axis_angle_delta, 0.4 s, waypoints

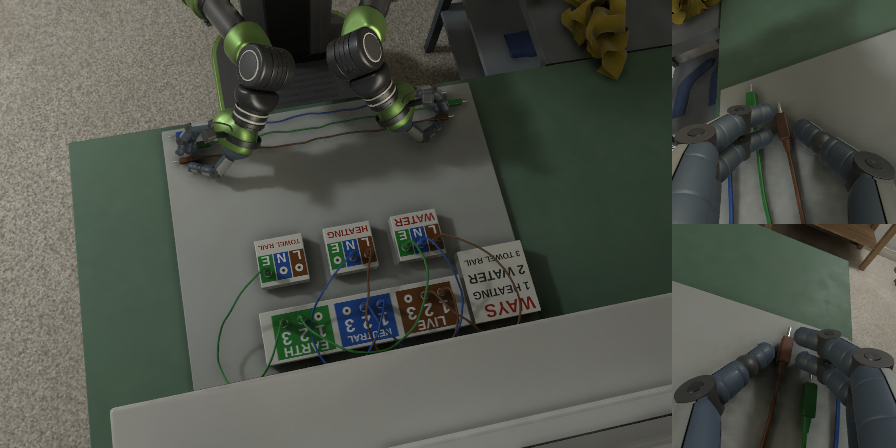R 453 -261 32, 0 -81 -58, -91 -24 33, 16, tips 0 -17 146, 12 17 147, -12 17 147. L 453 220 31, 0 81 -59, 91 -24 -33, 15, tips 0 16 145, 12 -16 147, -12 -16 146. Base. Camera 899 -114 992, -27 9 -96, 20 98 4

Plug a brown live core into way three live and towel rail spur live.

right position: -0.1 -0.1 -0.4; rotation: 0.38 0.92 -0.10 0.3; gripper: 0.6; thumb: 0.0 0.4 0.0; index: 0.0 -0.5 0.0; middle: 0.0 -0.6 0.0
left position: -0.1 0.0 -0.3; rotation: -0.54 0.82 0.20 0.3; gripper: 0.7; thumb: 0.0 -0.3 0.1; index: 0.0 0.4 0.0; middle: 0.0 0.4 0.0
base: 0.0 0.0 0.0
